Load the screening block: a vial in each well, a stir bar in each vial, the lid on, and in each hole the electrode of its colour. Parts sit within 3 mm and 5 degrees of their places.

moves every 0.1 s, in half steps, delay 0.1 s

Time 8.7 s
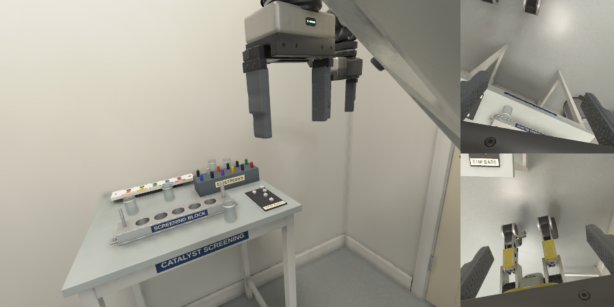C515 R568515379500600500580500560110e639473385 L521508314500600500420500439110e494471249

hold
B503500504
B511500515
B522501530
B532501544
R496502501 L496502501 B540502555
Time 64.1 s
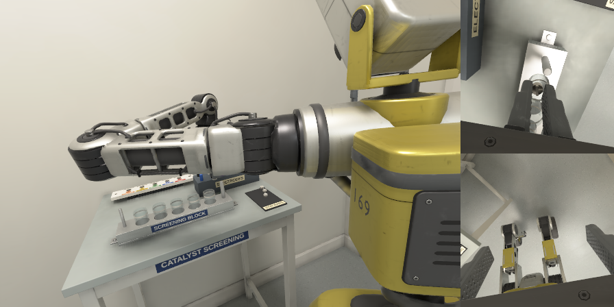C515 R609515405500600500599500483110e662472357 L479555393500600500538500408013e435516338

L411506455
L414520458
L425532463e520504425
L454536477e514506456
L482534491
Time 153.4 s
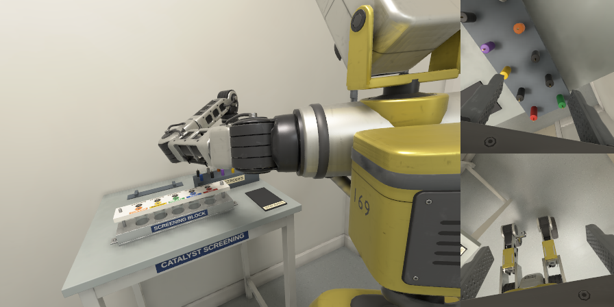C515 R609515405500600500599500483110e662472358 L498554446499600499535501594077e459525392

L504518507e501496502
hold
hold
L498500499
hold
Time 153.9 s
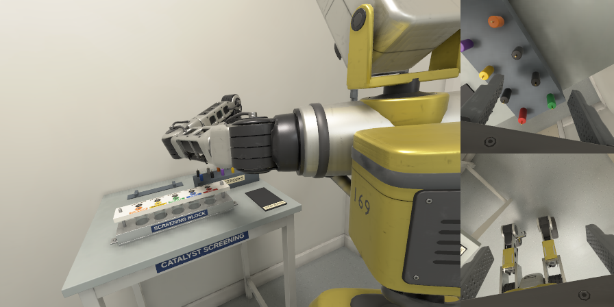C515 R609515405500600500599500483110e662472358 L500557449500600500539500592077e460524393

L500500500500500500460
L500500500498500499460
L500500500498500499464
L500500500500500500500
hold
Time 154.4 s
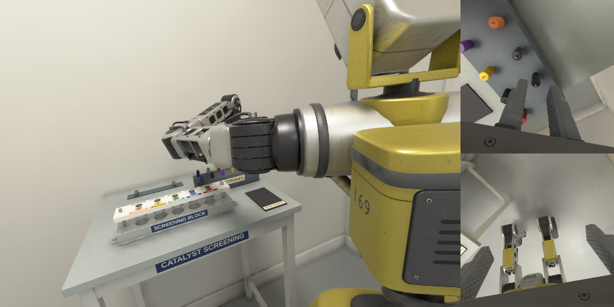C515 R609515405500600500599500483110e662472358 L500557449500600500538500592024e460524393

L501510498
L501522496
L501530496
L500534500
L498532499
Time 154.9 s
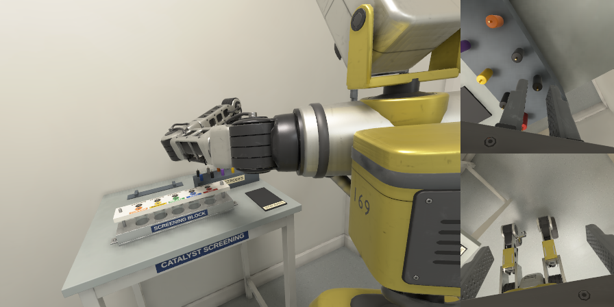C515 R609515405500600500599500483110e662472358 L500562448500600500539500592024e460526392

L498524499
L500512500
hold
hold
L500500500
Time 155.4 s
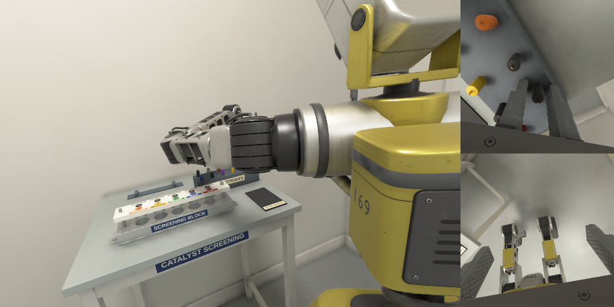C515 R609515405500600500599500483110e662472358 L500567448500600500538500592024e459528391

L500500500500500500484
hold
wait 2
L500498500
L500482500500500500497
L500458500500500500504
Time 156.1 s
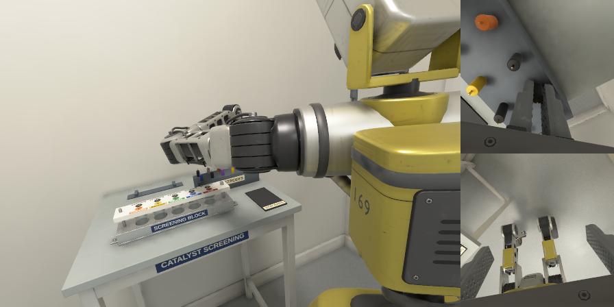C515 R609515405500600500599500483110e662472358 L500566448500600500538500592011e459527391

L500430500e504470507
L495412495500502500500e506460510
L473428470500508500500e481472485
L447456444500516500500e451484452
L432474430500520500500
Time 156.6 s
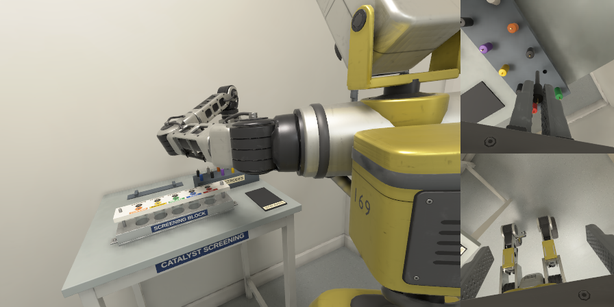C515 R609515405500600500599500483110e662472358 L496548444500600500543500591011e458520391

L431484425498520499500
L432486423498520499500
L431486425500522500500
L431486425499524502500
L431486425498524501500
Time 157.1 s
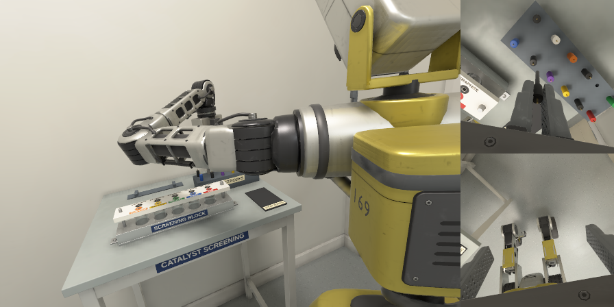C515 R609515405500600500599500483110e662472358 L477543423500600501560499580011e442518370

L431486425498524499500
L429484425500524500500
L429484425500524500500
L431486425498524499500
L431486425498524499500e502474399
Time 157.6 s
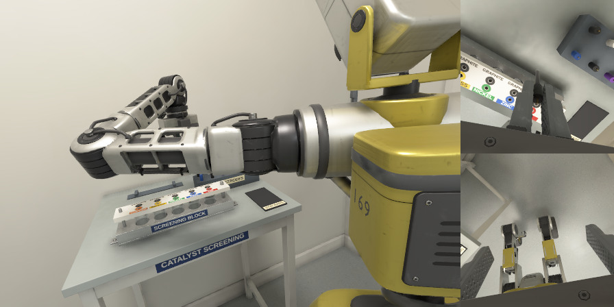C515 R609515405500600500599500483110e662472358 L457539402500600500577500564011e435515343

L431486425500522500500e513456392
L431484425499522502500e523446399
L431484425499522502500e532446403
L432486428500520500500e539444415
L436490431500518500500e539456432
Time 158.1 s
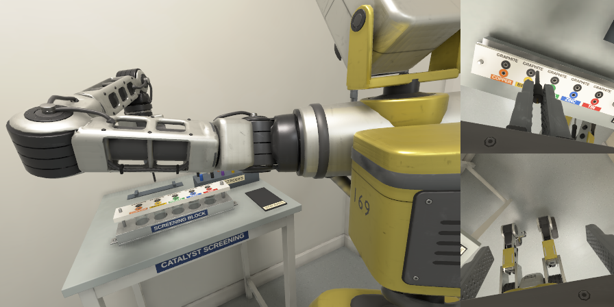C515 R609515405500600500599500483110e662472358 L437535382500600500589500546011e440504315

L455506453499514502500e524484457
L479522478500508500500e510502478
L493520494e502504492
hold
hold
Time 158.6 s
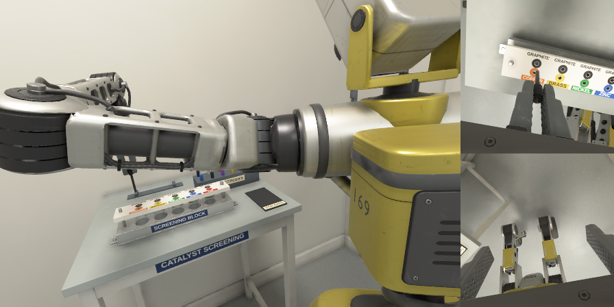C515 R609515405500600500599500483110e662472357 L429538373500600500592499539011e445499304

hold
L500532500
L498558499
L498550499
L500530500
L502518501
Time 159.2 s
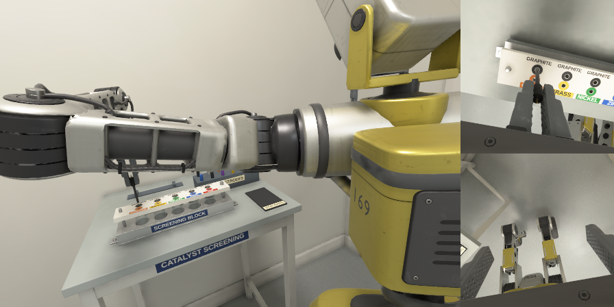C515 R609515405500600500599500483110e662472358 L429547373500600500592500539011e445500303

L500514500
L500508500
hold
hold
L500516500
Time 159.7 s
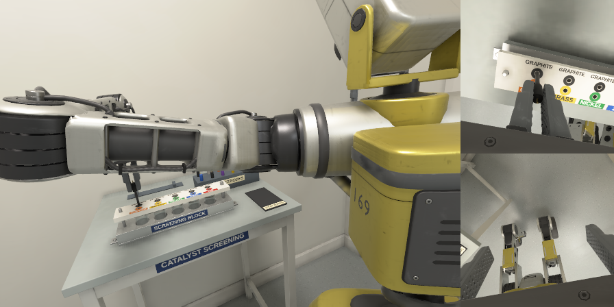C515 R609515405500600500599500483110e662472358 L429550373500600500592500539011e445501303

L501532498
L501540498e499512498
L500540500e498512499
L500534500e498508501
L500526500
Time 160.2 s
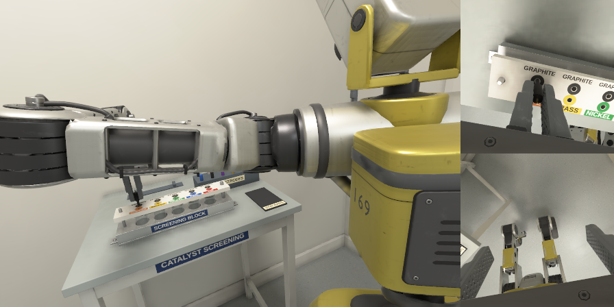C515 R609515405500600500599500483110e662472357 L429558373500600500592500539011e445503302

L500514500
hold
hold
L500502500500500500513
hold
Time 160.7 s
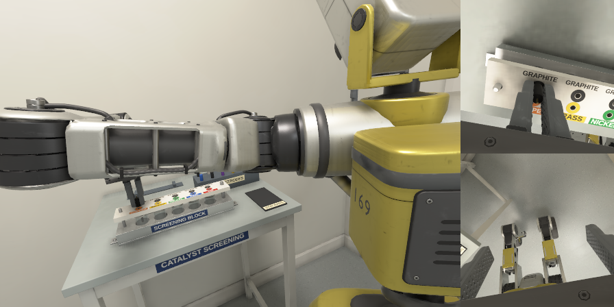C515 R609515405500600500599500483110e662472358 L429561373500600500592500539011e445503302

hold
hold
L500494500
L500470500
L504446507498500499500
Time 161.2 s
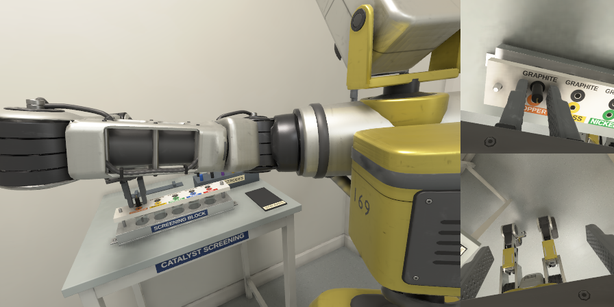C515 R609515405500600500599500483110e662472358 L429560373500600500592500539024e445503302

L526446534496500499500
L551462565494500498500
L563484581495500497500e465510584
L564500586495500497500
L564506586493500496500
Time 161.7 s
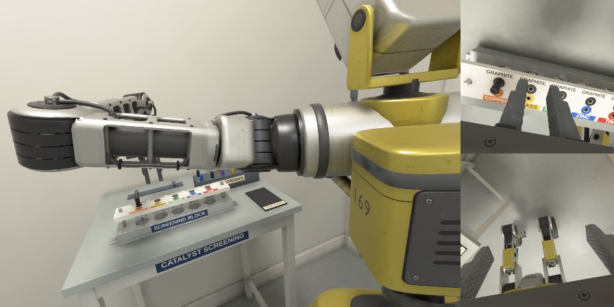C515 R609515405500600500599500483110e662472357 L440550387502600496592500539024e440502315

L566506586493500496500
L566506586492500498500
L564506586492500498500
L566508586493500496500
L564508584495500497500
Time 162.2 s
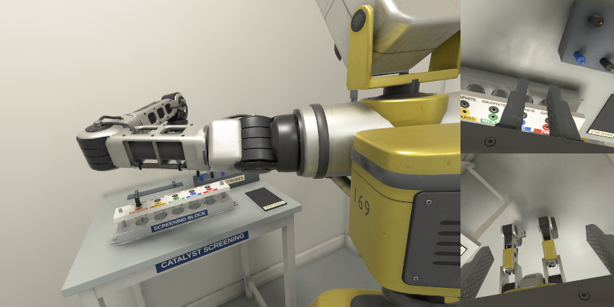C515 R609515405500600500599500483110e662472357 L459551411504599488592500539024e436513347

L555506573495500497500e530536597
L546504560e528506572
L542502553498502499500e527494561
L548510561496502499500e536494568
L556520575495500497500e545490572
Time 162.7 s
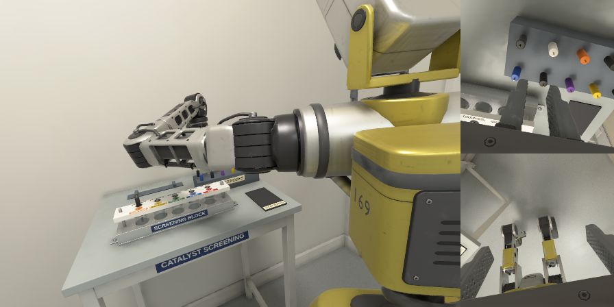C515 R609515404500600500599500483110e662472358 L473553429506598484592500538024e444521372

L546538560e535490553
L523556531498500499500e517500523
L508556510e506512508
L501540502
L500522500
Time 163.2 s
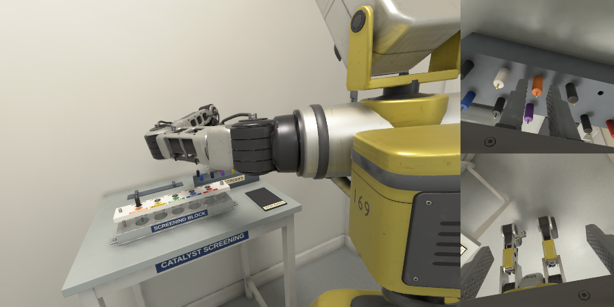C515 R609515405500600500599500483110e662473357 L481565440508598480592501538024e452521384

hold
hold
L500500500500500500484
hold
hold
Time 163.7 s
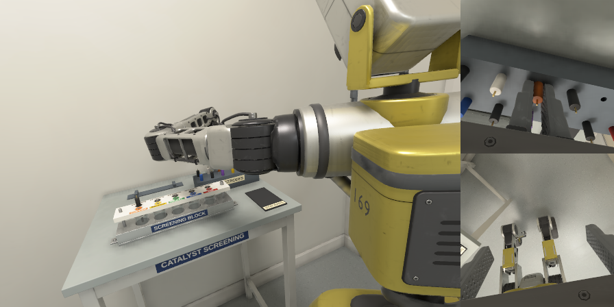C515 R609515405500600500599500483110e662472358 L481566440508598481592500538011e451522384

hold
L500500500500500500497
L500492500500500500497
L500480500500500500497
L500466500501500498497
L500454500500500500497
L500450500
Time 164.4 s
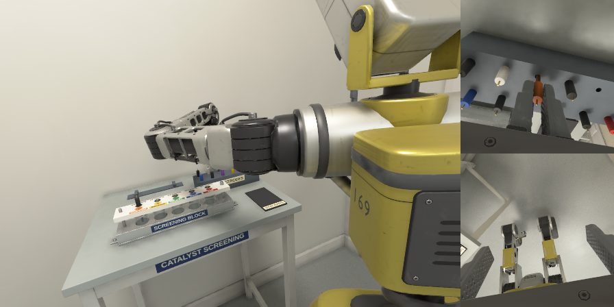C515 R609515405500600500599500483110e662472357 L481561440508598481592500538011e452521384

L500452500500500500497
L500468500500500500497
L500488500500500500497
L500500500500500500497
L500502500500500500497
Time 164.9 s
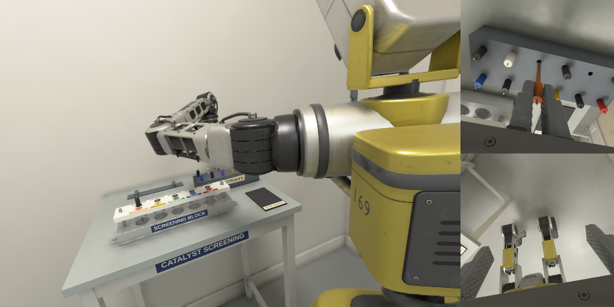C515 R609515405500600500599500483110e662472357 L481552440508598481592500538011e453518385

L500500500500500500497
L500500500500500500497e501492498
L500500500500500500497
L500500500500500500497
R500498500 L500498500500500500497
R500488500e500488500 L500488500500500500497e500488500
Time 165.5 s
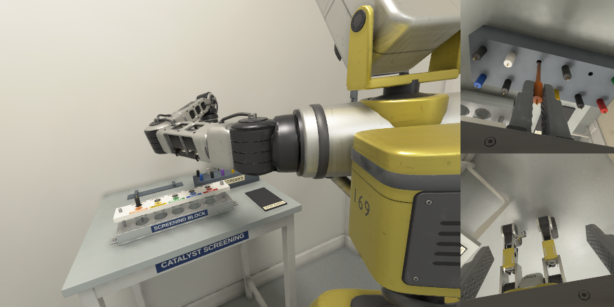C515 R609515405500600500599500483110e662472357 L481552440508598481592500538011e452517385

R500474500e500472500 L500472500500500500497e500472500
R500460500e500460500 L500460500500500500497e500462500
R500450500e498456499 L500450500500500500497e502456501
R500452500e498456499 L500452500500500500497e502456501
R500456500e498458499 L501456498500500500497e500458500
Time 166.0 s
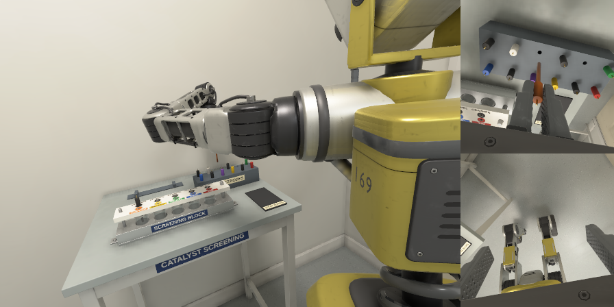C515 R609505405500600500599500483110e662464357 L481542440508598481592500538011e453509385

R500462500e500460500 L500462500500500500497e500462500
R500460500e500460500 L500460500500500500497e500460500
R500462500e502460501 L500460500500500500497e500460500
R500470500e504462501 L500468500500500500497e499462498
R500484500e504476501 L500486500500500500497e499474498
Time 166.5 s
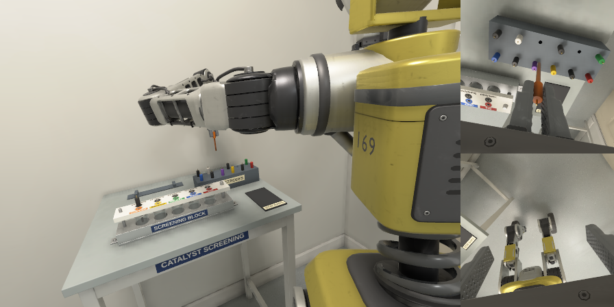C515 R609494405500600500599500483110e662453357 L481531440508598481592500538011e453498385

R500496500 L500498500500500500497
L500500500500500500497
L500498500500500500497
L500498500500500500497
L500498500500500500497
L490502485500500500497
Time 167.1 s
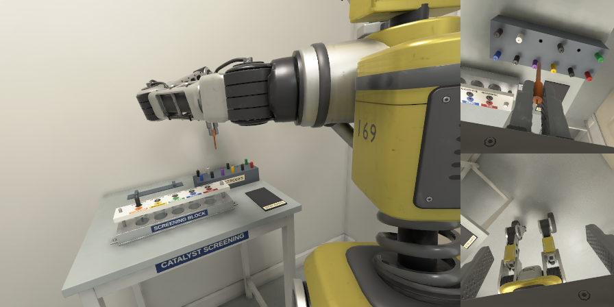C515 R609493405500600500599500483110e662450357 L481530440508598481592500538011e452495385

L473504462500500500497
L457506439500500500497
L448508424500500500497
L444508416500500500497
L442508416498500499497
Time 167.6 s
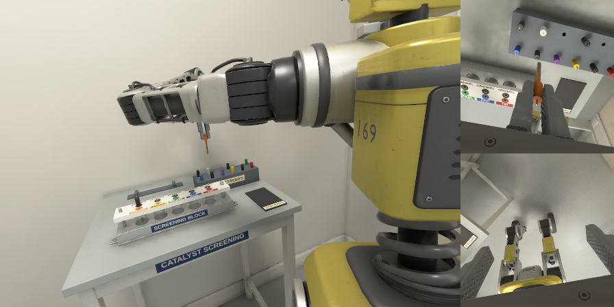C515 R609492405500600500599500483110e662450358 L472531428508598481592500538011e444495372

L442508416498500499497
L444510416500500500497
L444510416500500500497
L442508416498500499497
L442508416498500499497
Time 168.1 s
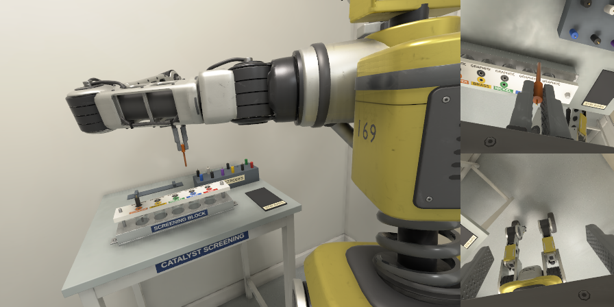C515 R609492405500600500599500483110e662450358 L456534404508598482592500539011e435494346

L444510416500500500497
L444510416500500500497e513466404
L442510416498500499497e522444411
L443510418498500499497e529440425
L447514421499500502497
